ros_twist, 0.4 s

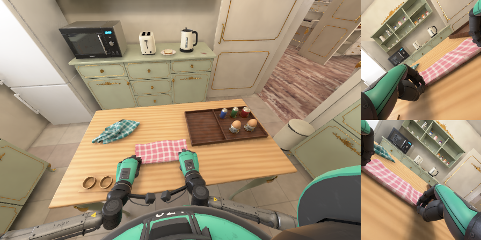R 336 -56 16, 49 3 -87, 87 4 49, 0, tips 15 44 122, 20 57 125, 4 56 123, -12 53 122, -28 55 110. L 336 147 16, 48 -3 -87, -87 3 -48, 0, tips 16 -46 121, 21 -58 125, 4 -55 124, -12 -53 121, -27 -55 109. Base. Head -8 46. Camera 90 -11 565, 67 -10 -74, -14 -99 0

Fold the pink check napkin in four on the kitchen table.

right_twist: {linear: {x: 0.000, y: 0.000, z: 0.000}, angular: {x: 0.00, y: 0.00, z: 0.00}}
right_gripper: {position: 0.020}
right_thumb: {thumb_x: -0.004, thumb_y: -0.068, thumb_z: 0.019}
right_index: {index_x: 0.002, index_y: 0.049, index_z: 0.010}
right_middle: {middle_x: -0.001, middle_y: 0.031, middle_z: 0.005}
right_ring: {ring_x: 0.000, ring_y: 0.034, ring_z: 0.000}
right_little: {little_x: 0.000, little_y: 0.031, little_z: 0.000}
left_twist: {linear: {x: 0.000, y: 0.000, z: 0.000}, angular: {x: 0.00, y: 0.00, z: 0.00}}
left_gripper: {position: 0.020}
left_thumb: {thumb_x: -0.007, thumb_y: 0.072, thumb_z: 0.017}
left_index: {index_x: 0.003, index_y: -0.046, index_z: 0.008}
left_middle: {middle_x: -0.001, middle_y: -0.035, middle_z: 0.004}
left_ring: {ring_x: 0.000, ring_y: -0.025, ring_z: -0.001}
left_little: {little_x: -0.001, little_y: -0.029, little_z: 0.001}
cmd_vel: {linear: {x: 0.000, y: 0.000}, angular: {z: 0.000}}
head: {pan: 0.00, tilt: 0.00}
